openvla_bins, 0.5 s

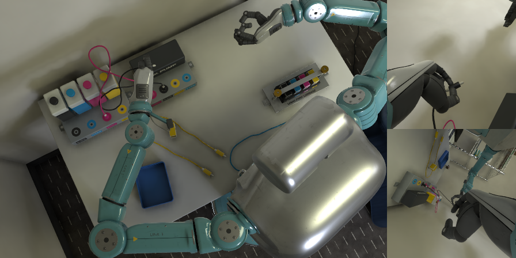R 127 -312 1207, -87 -34 35, -41 90 -16, 10, tips 17 29 106, 17 65 108, 6 44 74. L -141 -186 1181, -11 -62 78, -8 79 61, 2, tips 18 -34 106, 19 -57 108, 6 -45 62. Base. Camera 1407, 0 -18 -98

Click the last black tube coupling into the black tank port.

128 128 128 128 128 128 29 128 128 128 128 128 128 128 128 128 61 165 122 128 65 164 0 128 128 128 128 128 128 128 128 128 128 128 128
